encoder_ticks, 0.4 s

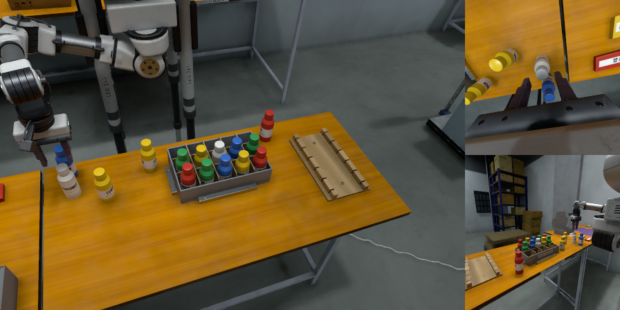R joints 99 107 -75 107 -69 99 12, 570 -303 153, 0 0 -100, -1 -100 0, 48. Torso joints 595. Base. Camera 1255 -124 824, -62 28 -73, 34 94 6
3179,3262,1199,3270,1259,3175,2190,48,595,0,0,2048

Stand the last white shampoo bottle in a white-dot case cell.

3183,3252,1187,3286,1246,3163,2196,48,595,0,0,2048
